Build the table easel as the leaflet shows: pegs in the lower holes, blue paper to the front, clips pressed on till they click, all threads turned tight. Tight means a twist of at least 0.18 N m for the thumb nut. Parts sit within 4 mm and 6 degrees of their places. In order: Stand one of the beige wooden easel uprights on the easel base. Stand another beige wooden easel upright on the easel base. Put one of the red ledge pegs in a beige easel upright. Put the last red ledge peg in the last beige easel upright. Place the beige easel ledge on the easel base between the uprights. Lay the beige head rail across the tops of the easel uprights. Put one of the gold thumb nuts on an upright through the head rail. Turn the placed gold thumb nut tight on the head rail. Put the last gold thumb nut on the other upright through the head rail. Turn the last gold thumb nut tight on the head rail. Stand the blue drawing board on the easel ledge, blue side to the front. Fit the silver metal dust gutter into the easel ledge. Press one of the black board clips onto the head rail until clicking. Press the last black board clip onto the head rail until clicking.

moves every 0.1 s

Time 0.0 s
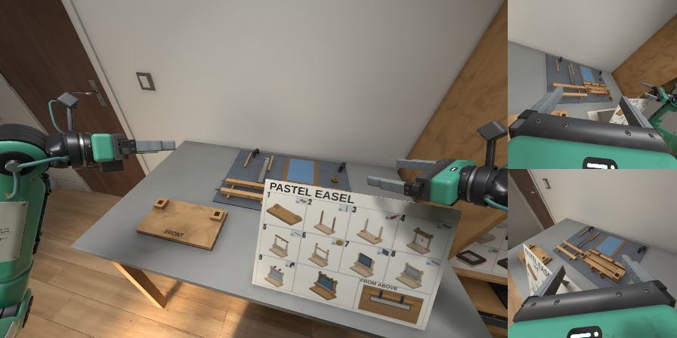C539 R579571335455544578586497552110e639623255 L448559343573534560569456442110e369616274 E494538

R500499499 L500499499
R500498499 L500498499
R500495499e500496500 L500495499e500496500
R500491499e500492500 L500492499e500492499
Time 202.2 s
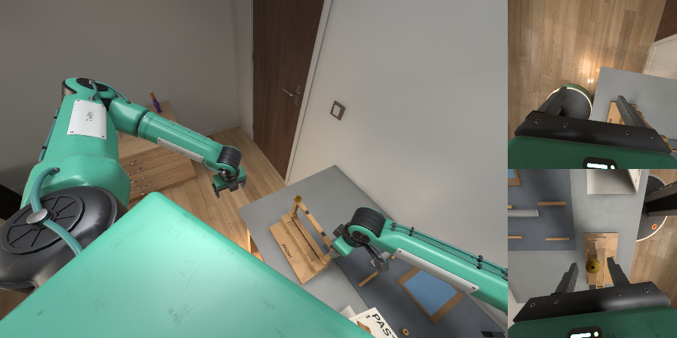C550 R573671298499600501426500432056e641595237 L476659351491599514589502546096e399561352 E532550

R500499499500448500500e502482511
R500499499500448500500
R501500499500447499500
R500500498500447499500
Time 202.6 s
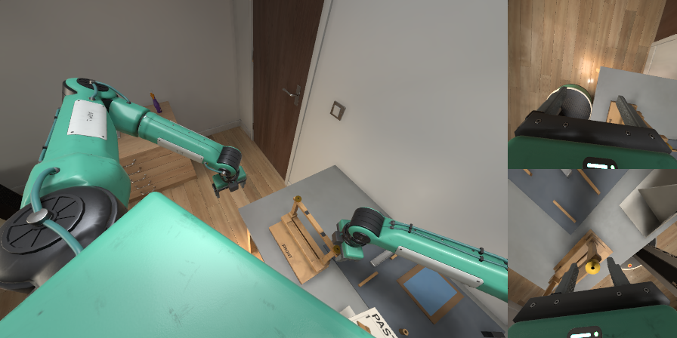C550 R573671298499600501496501400056e642588241 L476659351491599514589502546096e399561352 E532550

R500500499500448500500e500484511
R501500499500448500500
R501500499500448500500
R500499498500451500500
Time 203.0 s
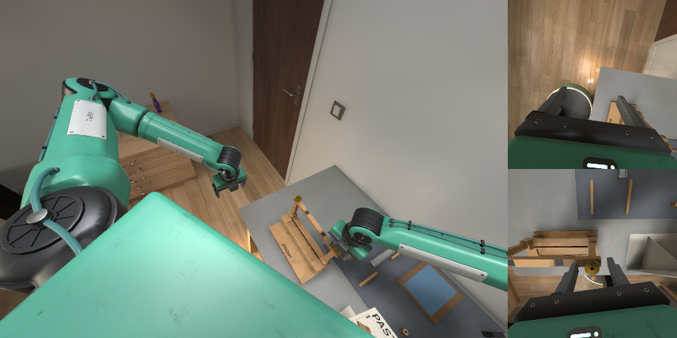C550 R573671298499600501560501420056e642581245 L476659351491599514589502546096e399561352 E532550

R500499498500469500500e499489507
hold
hold
R500500499500500500500
hold
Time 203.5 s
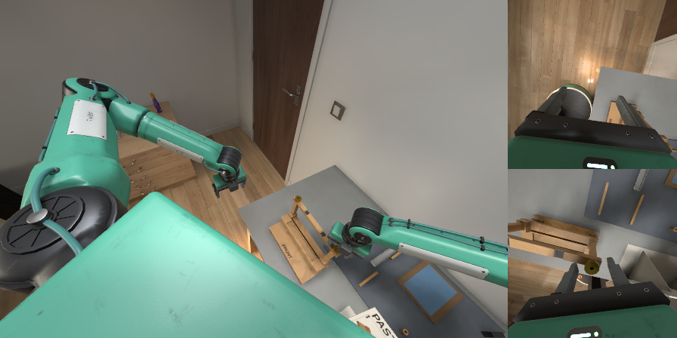C550 R573671298499600500580501440056e642578247 L476659351491599514589502546096e399561352 E532550

hold
R500499498500500500466
hold
hold
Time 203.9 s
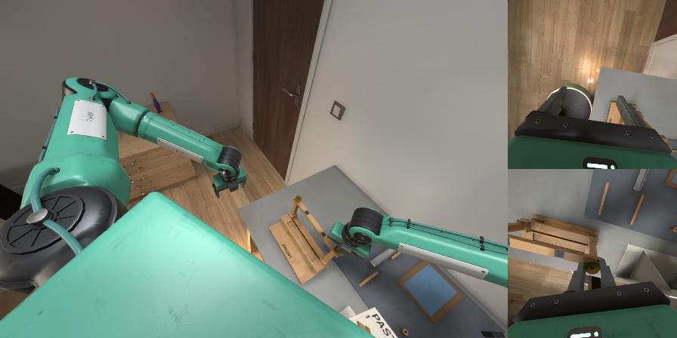C550 R573671298499600500580501440026e642578247 L476659351491599514589502546096e399561352 E532550

hold
R501500498500504500500
R500500498500521500500
R500500498500538500500
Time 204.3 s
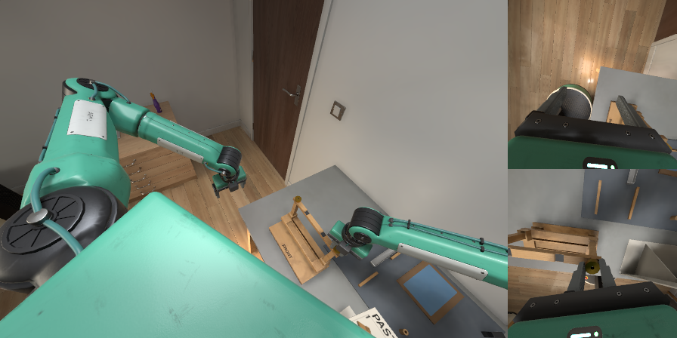C550 R573671298499600500566501424026e642579246 L476659351491599514589502546096e399561352 E532550

R500500498500547500500
R501500498500549500500
R500500498500549500500e499513494
R500500498500549500500
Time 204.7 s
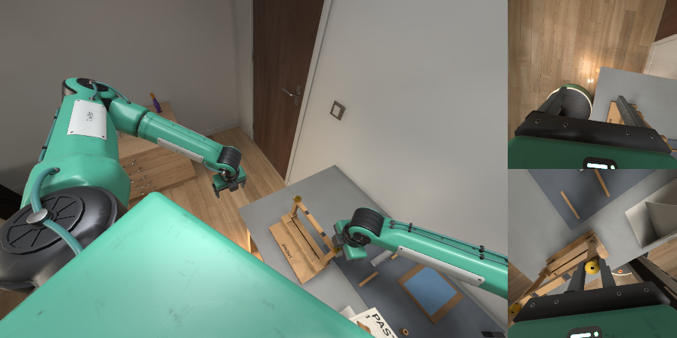C550 R573671298499600501508501400026e642586242 L476659351491599514589502546096e399561352 E532550

R500500498499548500500
R500500498499548500500
R500500499500549500500
R500500499500549501500e497515492
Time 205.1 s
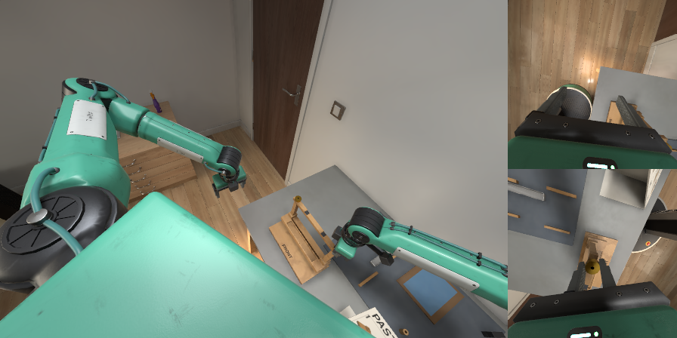C550 R573671298499600500432500426026e641592238 L476659351491599514589502546096e399561352 E532550

R500500498500549501500
R499500498500549500500
R499500498500549500500e496514494
R500500499500548500500
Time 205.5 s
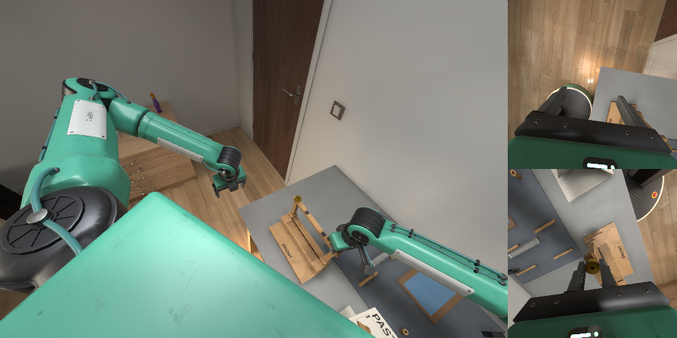C550 R573671298499600500400499490026e640599235 L476659351491599514589502546096e399561353 E532550

R500500499500548501500
R500500499500549500500
R500500498500549500500
R500500498500548500500e494514493
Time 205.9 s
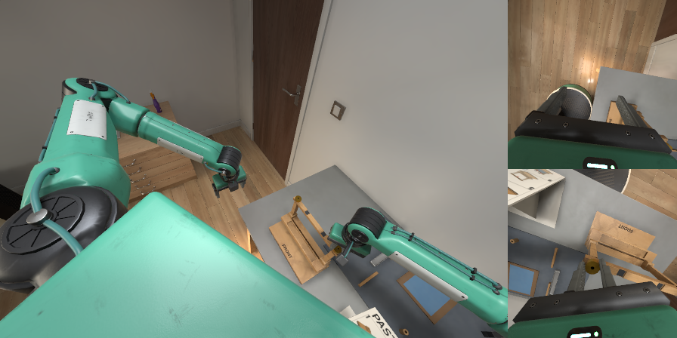C550 R573671298499600501419498559026e637606231 L476659351491599514589502546096e399561352 E532550

R500501499500548500500
R500501499500549500500
R500501498500549500500
R499501498500549500500e491516493
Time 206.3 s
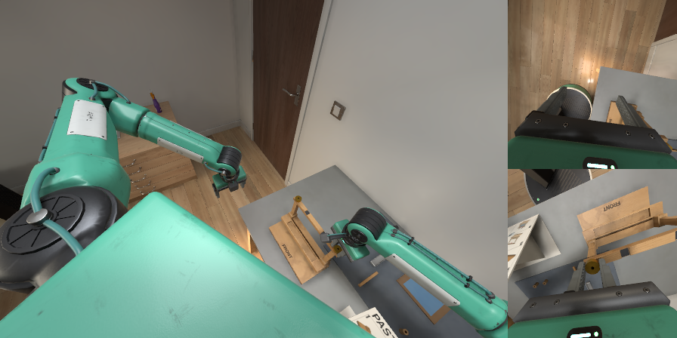C550 R573671298499600501470499595026e634613227 L476659351491599514589502546096e399561353 E532550

R499501498499549500500
R500501498499548501500
R500501498500548501500e489517492
R500501498500545500500
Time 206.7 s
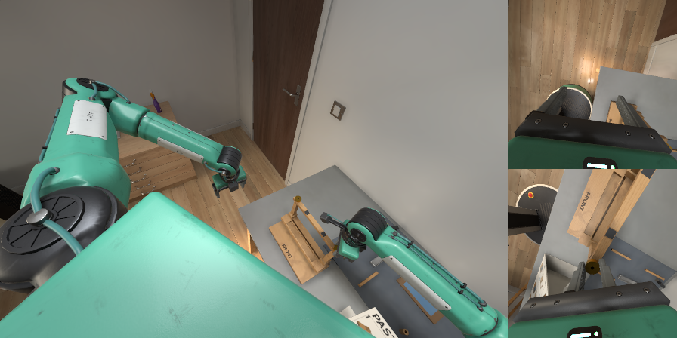C550 R573671298498600501541500591026e630620223 L476659351491599514589502546096e399561352 E532550

R500501498499529500500
hold
R500501498500502500500
R499501497500500500500
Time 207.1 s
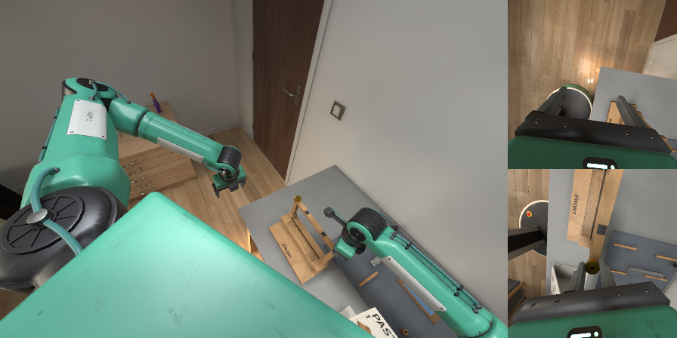C550 R573671298499600501564500577026e628623222 L476659351491599514589502546096e399561353 E532550

hold
R500501498500499500530
hold
hold
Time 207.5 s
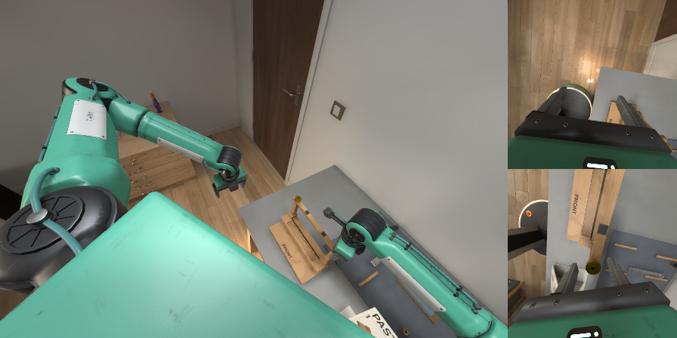C550 R573672298499600501564500577056e628623222 L476659351491599514589502546096e399561353 E532550

hold
R500499499500496500500
R500498499500478500500
R500498499500459500500e512482509
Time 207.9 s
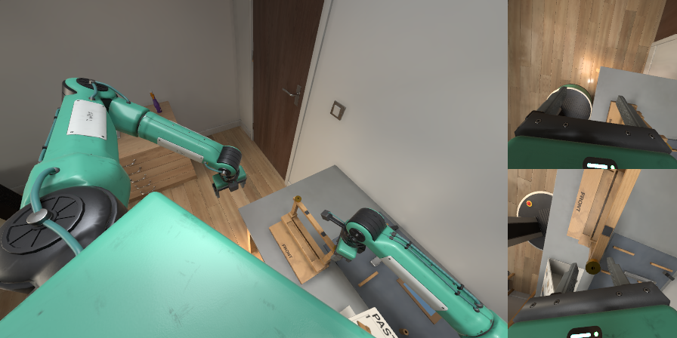C550 R573671298499600501545500589056e629622223 L476659351491599514589502546096e399561353 E532550

R500498499500449500500
R501498499500448500500
R501499498500448500500e512481509
R500498498500448501500
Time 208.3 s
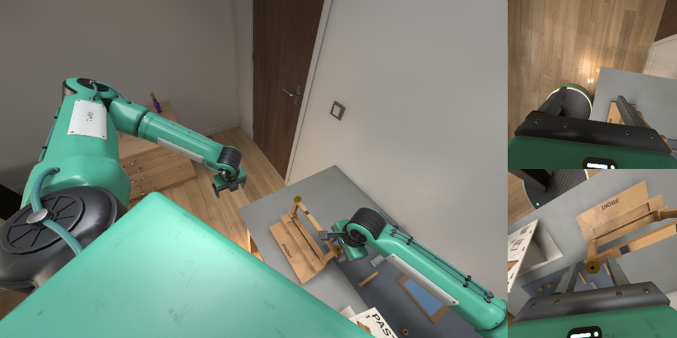C550 R573671298499600501469499595056e634613227 L476659351491599514589502546096e399561353 E532550

R500498499500448500500
R500499499500447500500e508482511
R500500499500447500500
R501499499500448500500
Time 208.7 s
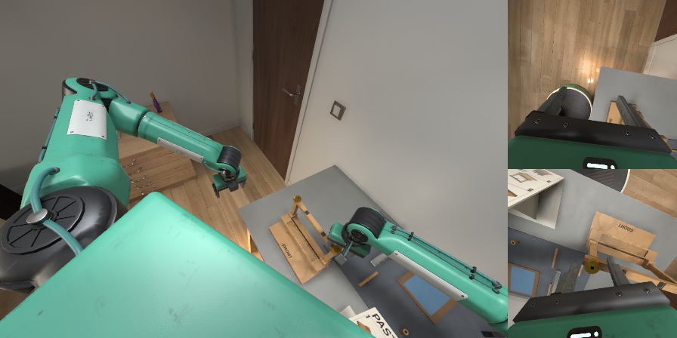C550 R573671298499600500411499545056e637606231 L476659351491599514589502546096e399561353 E532550

R501499498500448500500e506482510
R500499498500448500500
R500499499500448500500
R500499499500448500500e504483510
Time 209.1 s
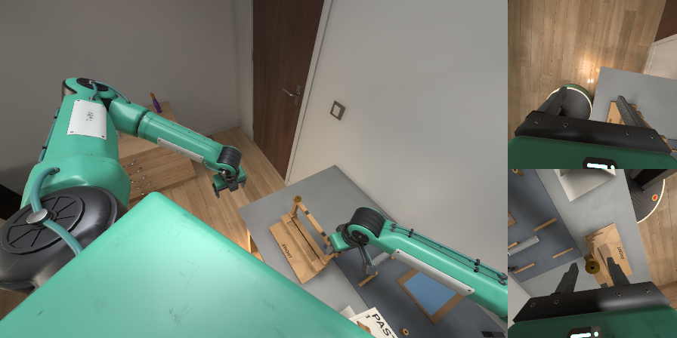C550 R573671298499600500405499469056e640598235 L476659351491599514589502546096e399561353 E532550

R500499499500448500500
R500499499500447500500
R500499498500448500500
R500499499500448500500e502482511
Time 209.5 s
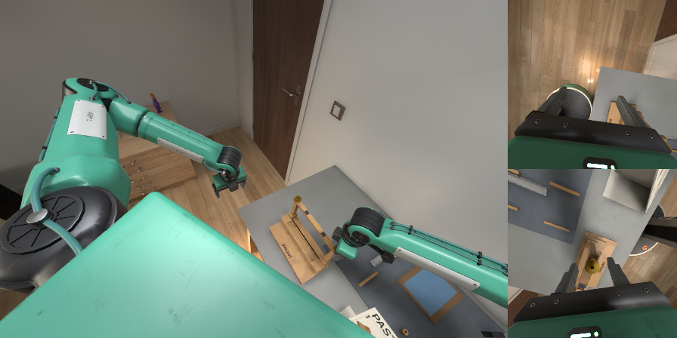C550 R573671298499600500455500411056e641592239 L476659351491599514589502546096e399561352 E532550

R501499499500448500500
R501500499500448500500
R500500499500447500500
R500500499501447500500e500483511
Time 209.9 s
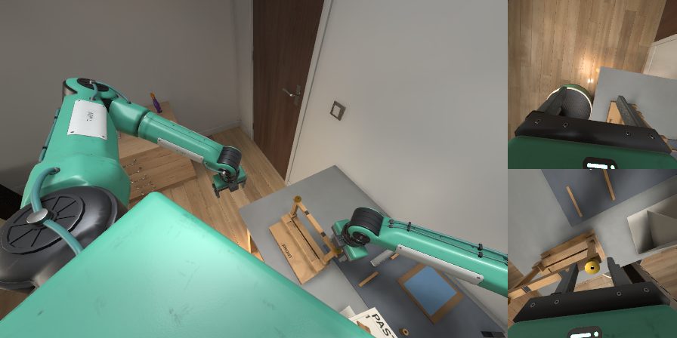C550 R573672298499600500532500405056e642585243 L476659351491599514589502546096e399562353 E532550

R500499499501448500500
R500499499500452500500
R501499499500470500500
R501500498500489500500
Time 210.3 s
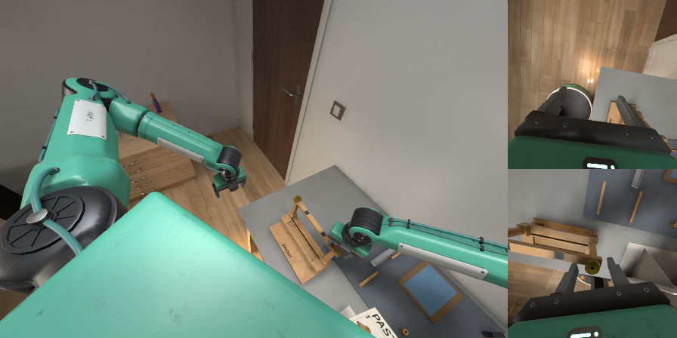C550 R573671298499600500577501437056e642579246 L476659351491599514589502546096e399561352 E532550

hold
hold
R500499499500500500466
hold
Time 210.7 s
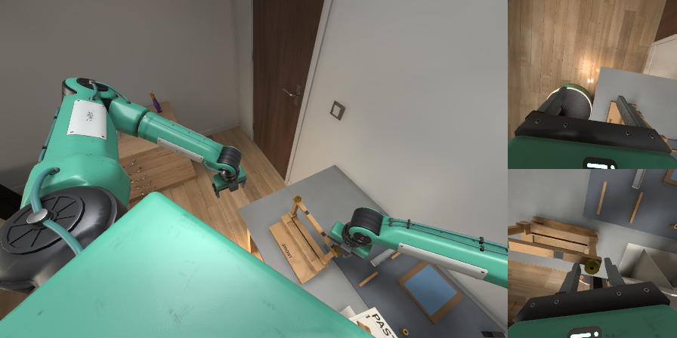C550 R573672298499600500578501437046e642579247 L476659351491599514589502546096e399561352 E532550

hold
hold
R500500498501504500500
R500500498501522500500
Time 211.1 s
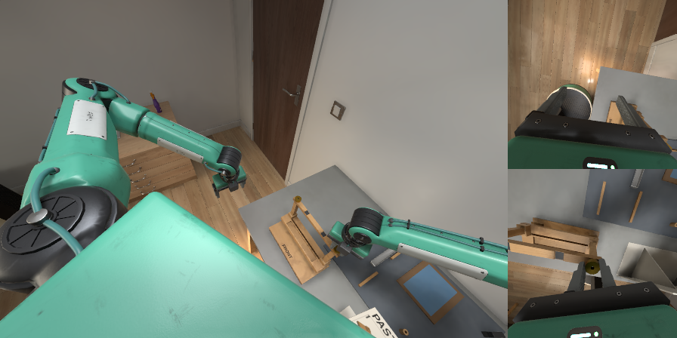C550 R573672298499600501574501432026e642579246 L476659351491599514589502546096e399561352 E532550

R500500498500542500500
R500500498500551500500e500514493
R500500498500552500500
R500500498500552500500
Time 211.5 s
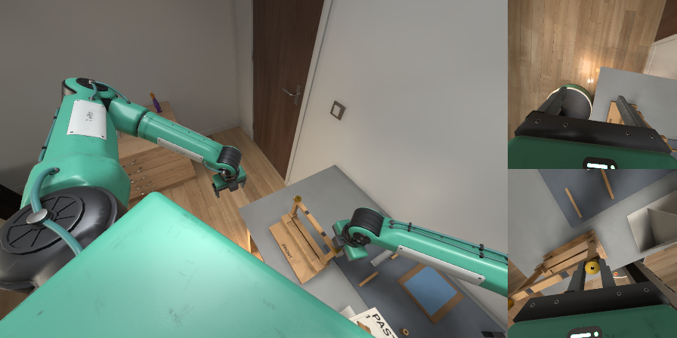C550 R573671298499600501518501402026e642585243 L476659351491599514589502546096e399561352 E532550

R500500498499552500500
R500500498499552501500
R500500498500553501500e498514492
R500500498500553500500
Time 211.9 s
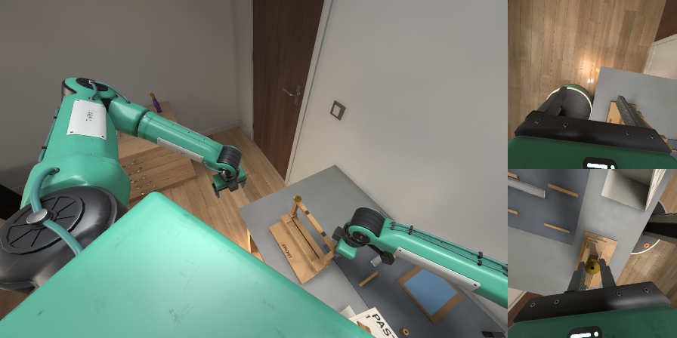C550 R573671298499600500443500418026e641592239 L476659351491599514589502546096e399561352 E532550

R499500499500552500500
R499500499500552500500
R500500499500552500500
R500500498500552500500e496515492
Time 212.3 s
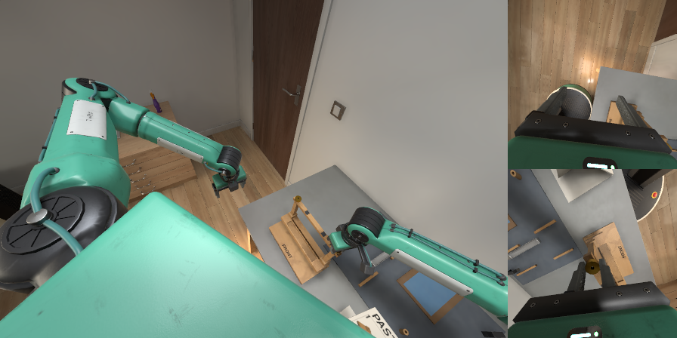C550 R573671298499600500400499491026e639599235 L476659351491599514589502546096e399561352 E532550

R500500498500553500500
R500500498500553500500
R500500499500552500500
R500500498500552500500e493515492
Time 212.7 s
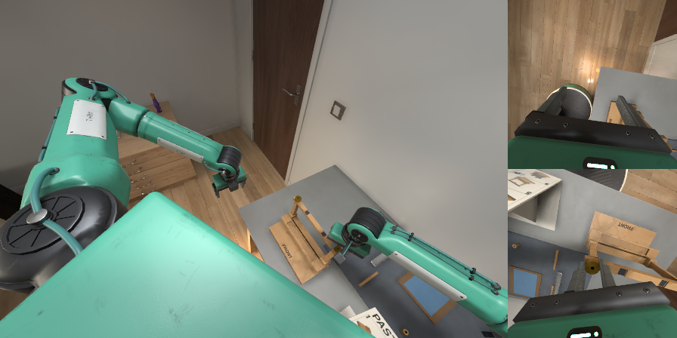C550 R573671298499600500418499557026e637607231 L476659351491599514589502546096e399561352 E532550

R500500498500553500500
R500501498500552500500
R500501498500552500500e490518493
R499501498500552500500
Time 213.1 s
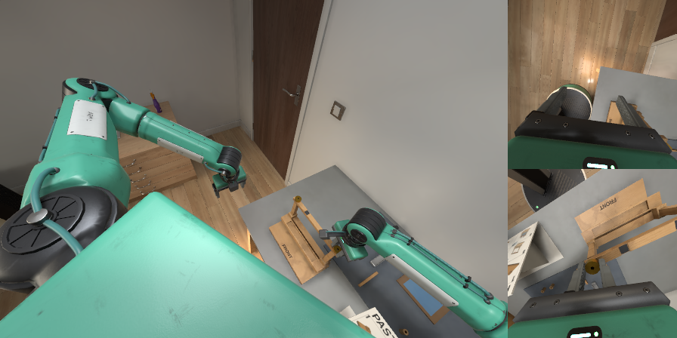C550 R573671298499600501492499600026e634614227 L476659351491599514589502546096e399561353 E532550

R500501498499552500500
R500501498499553500500e487519492
R500501498500549500500
R500501498500531500500
